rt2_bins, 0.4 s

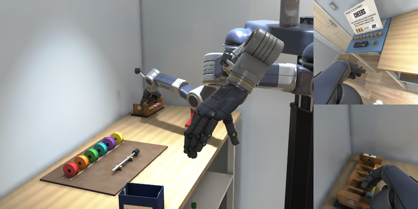R 222 -878 81, 33 -41 -85, -78 -63 0, 39, tips 15 20 124, 24 74 125, 6 73 126, -10 40 66, -22 39 60. L 533 360 339, 0 0 -100, -100 0 0, 96, tips 15 12 123, 21 -106 124, 4 -106 125, -13 -107 122, -28 -104 102. Base. Camera 963 1092 682, -37 -89 -28, -92 39 -3

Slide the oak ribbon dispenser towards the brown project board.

0 126 130 111 128 127 128 188 128 132 128 128 122 128 128 122 128 128 128 128 128 128 128 128 128 128 128 128 128 0 128 128 128 128 128 128 128 128 128 128 128 128 128 128 128 128 128 128
